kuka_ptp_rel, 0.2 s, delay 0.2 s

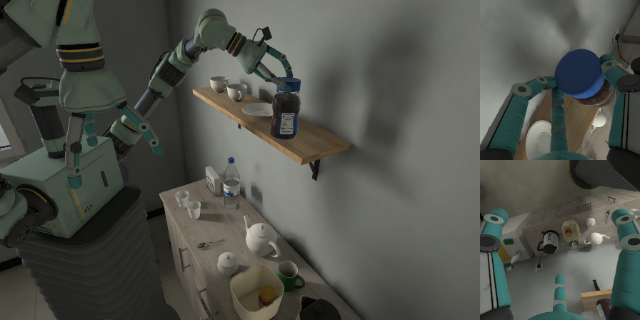R joints 160 16 -138 53 -103 164 39, 409 -216 774, 0 0 -100, 0 100 0, 142, tips 0 -82 147, 71 41 147, -71 41 147. L joints 143 21 -111 57 -113 87 -79, 669 223 816, 83 13 -54, 10 -99 -10, 44, tips 0 67 150, 8 -10 148, -6 -8 147. Torso joints 504. Camera 737 -566 1008, -22 84 -51, 97 25 0

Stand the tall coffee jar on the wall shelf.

R: PTP_REL {A1 0.05, A2 0.01, A3 0.04, A4 0.06, A5 0.00, A6 0.00, A7 0.06}
L: PTP_REL {A1 -1.36, A2 0.88, A3 0.07, A4 0.77, A5 -0.36, A6 -1.65, A7 0.99}
L: GRIP(28.9)
